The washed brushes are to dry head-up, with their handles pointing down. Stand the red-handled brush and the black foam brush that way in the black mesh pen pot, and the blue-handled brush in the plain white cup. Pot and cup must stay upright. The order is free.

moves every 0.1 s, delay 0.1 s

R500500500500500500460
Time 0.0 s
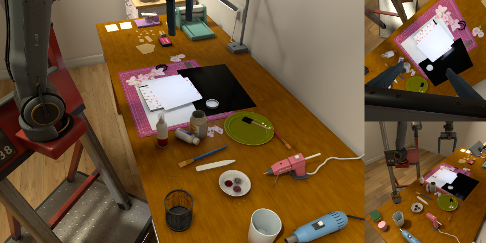C542 R500608499500600500544500590128e413532439

R501503497500499500460
R502507491500498499460
R504516481499494498500
R505525471499490497500
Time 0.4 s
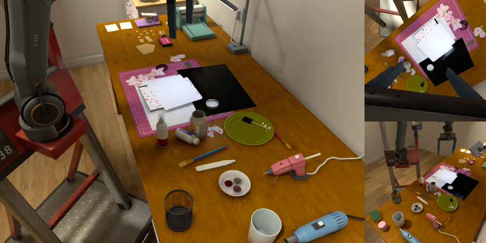C542 R501610496501600500542499591120e412532438

R507532464498487496460
R508534460498484495460
R508536460499483495460
R508536459499483495500
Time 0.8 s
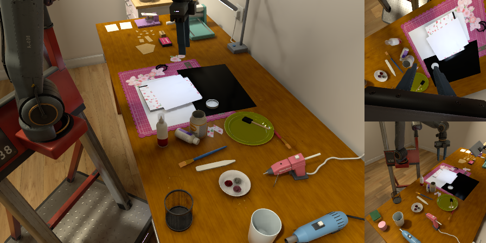C542 R504624481507600499522500598040e408530433

R507535460499483495500
R507536460499483496500
R507535460499483496500
R507536460500483495500
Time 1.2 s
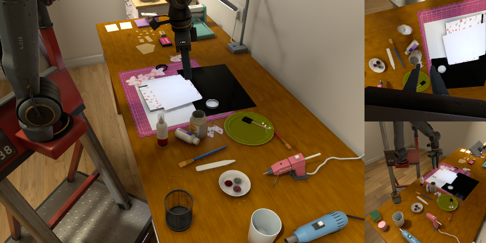C542 R507640464513599501497499600030e405530429

R506535460500485495500
R506535459500486496500
R507535460500486496500
R507535460500487496500
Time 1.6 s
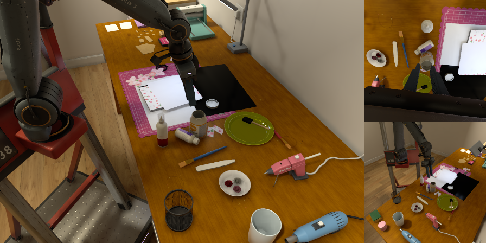C542 R509655446518598506474499597030e407530427

R507535460500489497500
R506535461501490497500
R505535462501492497500
R506534463500494498500
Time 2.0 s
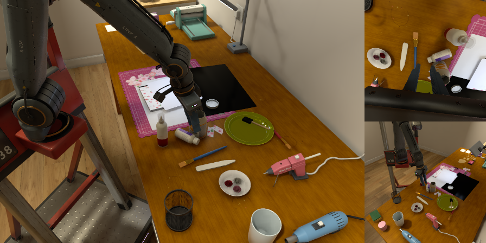C542 R512669431521597510460499592030e415531424

R505529471500496498500
R503520482
R501511492
R501504497499500500500
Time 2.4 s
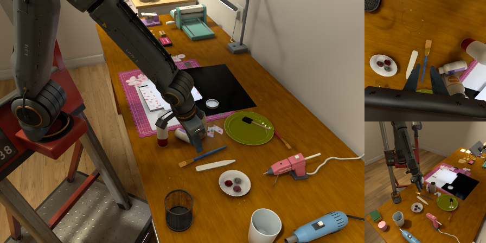C542 R513681419523597513455499589030e425534419

hold
hold
R500501501
R501505502
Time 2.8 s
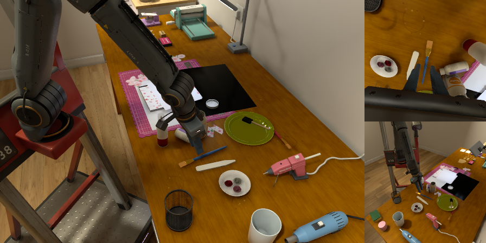C542 R514682418523597512454500589030e426535419

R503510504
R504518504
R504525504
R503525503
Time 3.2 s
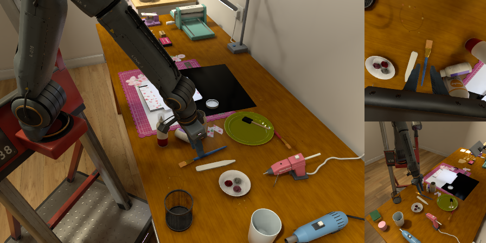C542 R515688420523597512454500589030e431536419

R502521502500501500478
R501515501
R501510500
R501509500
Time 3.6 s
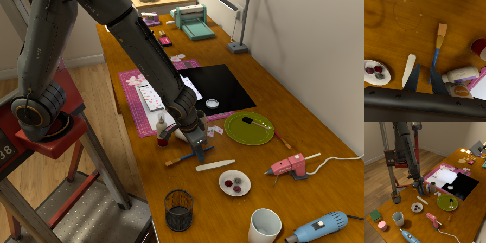C542 R516694420523597512455499589029e438540419

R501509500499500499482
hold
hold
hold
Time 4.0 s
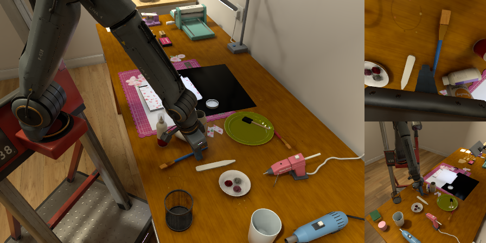C542 R516697420523597512455500589000e440541418

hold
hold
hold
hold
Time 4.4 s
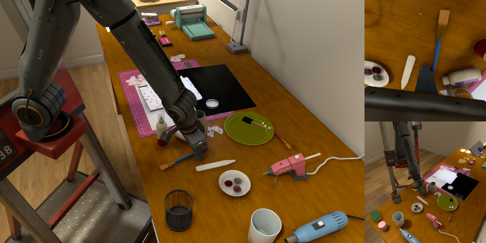C542 R516697420523597512455500589000e440541418

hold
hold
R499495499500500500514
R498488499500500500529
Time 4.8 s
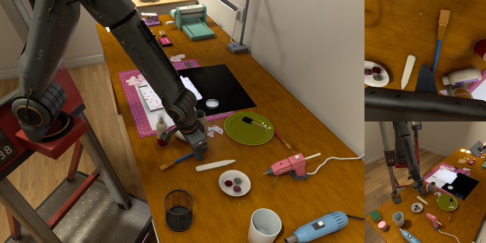C542 R516697420523597512455500589000e439541418

R494480499501499498500
R488475498502498496500
R478475496503497495500
R471479495503497494500
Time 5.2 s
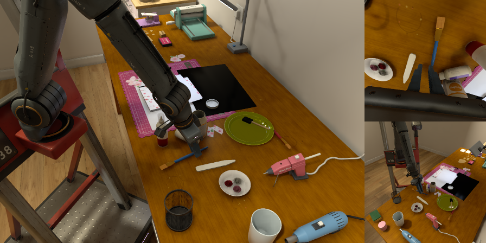C542 R512688420527595514453500588028e431537418

R468484494503497495500
R470488495503497496500
R478493496502498497500
R486495498
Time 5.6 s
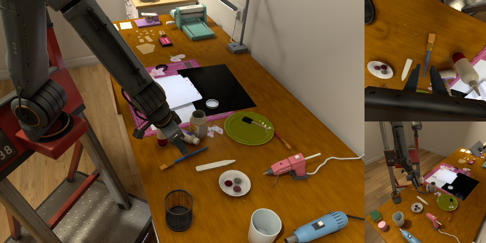C542 R499681417533592519450500586029e415531418

R494498499
hold
hold
hold
